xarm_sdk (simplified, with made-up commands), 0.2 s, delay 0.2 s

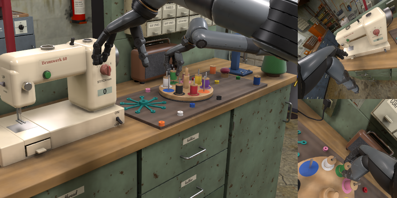R 703 -282 85, 0 0 -100, 99 -16 0, 21, tips 16 27 123, 25 64 125, 6 65 124, -13 42 57. L 529 356 295, 0 0 -100, -98 -21 0, 96, tips 17 13 122, 29 -106 123, 6 -107 125, -18 -107 121. Camera -10 1158 538, 47 -82 -34, -86 -50 1
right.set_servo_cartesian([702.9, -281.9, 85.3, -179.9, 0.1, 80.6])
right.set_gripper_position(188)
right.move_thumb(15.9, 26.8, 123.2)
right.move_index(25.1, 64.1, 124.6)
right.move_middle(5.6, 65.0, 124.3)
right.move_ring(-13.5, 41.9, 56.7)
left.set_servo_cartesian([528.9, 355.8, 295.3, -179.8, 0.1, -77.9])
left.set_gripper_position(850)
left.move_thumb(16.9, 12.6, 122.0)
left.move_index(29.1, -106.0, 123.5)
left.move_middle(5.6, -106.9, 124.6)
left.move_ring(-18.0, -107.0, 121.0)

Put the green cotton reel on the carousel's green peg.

right.set_servo_cartesian([702.3, -281.9, 70.5, -180.0, 0.1, 80.6])
right.set_gripper_position(220)
right.move_thumb(16.3, 24.7, 123.3)
right.move_index(25.1, 65.3, 124.6)
right.move_middle(5.6, 67.4, 124.4)
right.move_ring(-13.5, 41.2, 56.6)
left.set_servo_cartesian([528.8, 355.9, 295.3, -179.8, 0.0, -77.9])
